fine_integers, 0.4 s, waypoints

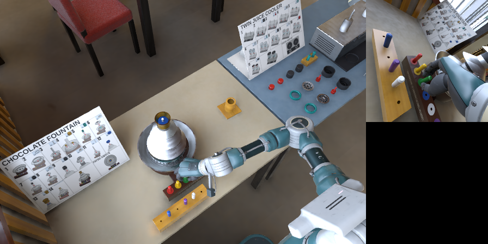R 505 80 78, 12 7 -99, 71 69 14, 18, tips 15 30 124, 23 62 125, 7 64 125, -10 42 59, -22 41 54. Base. Camera 161 302 1222, 43 -28 -86, -59 -81 -3
50451,7953,7819,11847,28100,1754,1760,1491,3037,12399,2320,6202,12487,664,6392,12494,-1007,4249,5929,-2220,4069,5351,0,0,0

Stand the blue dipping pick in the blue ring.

50264,8308,12319,11843,28097,1760,1972,1492,2849,12499,2327,6488,12564,680,6422,12476,-999,4062,6496,-2154,3907,5914,-42,18,0
